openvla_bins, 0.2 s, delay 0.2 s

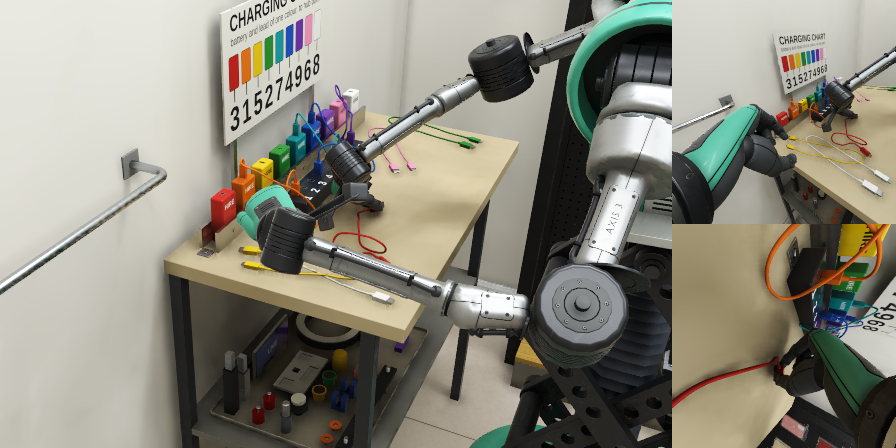R 71 -37 1535, 64 36 67, -64 -22 73, 0, tips 16 36 124, 16 56 126, 6 44 71, -10 40 63, -21 39 57. L -63 10 1147, 17 39 90, 52 75 -42, 14, tips 15 -26 125, 15 -67 126, 7 -44 74, -10 -40 66, -21 -39 60. Base. Camera 744, 4 -87 -50

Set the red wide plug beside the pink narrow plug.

128 124 126 128 128 128 1 128 128 128 128 128 128 128 128 128 128 129 128 128 128 128 128 128 128 128 128 128 38 128 128 128 128 128 128 128 128 128 128 128 128 128 128 128 128 128 128
